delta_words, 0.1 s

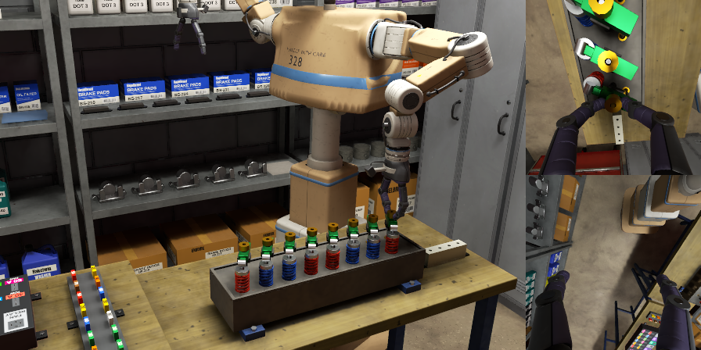R -247 248 1860, 0 100 0, 71 0 -71, 126, tips 0 -74 146, 0 74 147. L 338 589 1284, 0 100 0, -37 0 93, 19, tips 0 18 146, 0 -18 146. Base. Camera 1582, 0 35 93, 100 0 0

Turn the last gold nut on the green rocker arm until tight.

R right 0 L right 0 cw 4 close 15t500485494i500522491 B500500500
